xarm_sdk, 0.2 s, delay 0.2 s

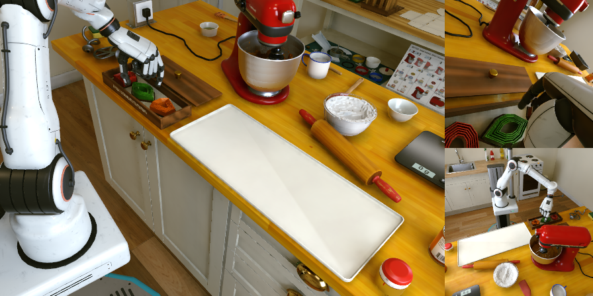R 483 404 974, -2 -1 -100, 81 -59 -1, 52, tips 20 16 177, 21 116 178, 9 62 95, -14 59 83, -31 58 76. Base. Camera 39 -600 1649, 47 58 -67, 81 -58 6
arm.set_servo_cartesian([483.0, 404.1, 974.1, -179.4, 0.8, 54.2])
arm.set_gripper_position(324)
arm.move_thumb(20.3, 15.9, 177.0)
arm.move_index(21.1, 116.1, 178.1)
arm.move_middle(9.1, 62.1, 94.6)
arm.move_ring(-14.4, 58.8, 83.3)
arm.move_little(-31.1, 57.6, 75.8)
base.move(0.0, 0.0, 0.0)

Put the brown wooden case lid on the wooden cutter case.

arm.set_servo_cartesian([554.1, 417.6, 988.3, -179.7, 0.8, 53.1])
arm.set_gripper_position(329)
arm.move_thumb(21.3, 15.3, 177.0)
arm.move_index(21.1, 116.3, 178.0)
arm.move_middle(9.1, 61.7, 104.9)
arm.move_ring(-14.4, 57.0, 92.2)
arm.move_little(-30.8, 57.4, 81.3)
base.move(-0.1, -0.1, 0.0)
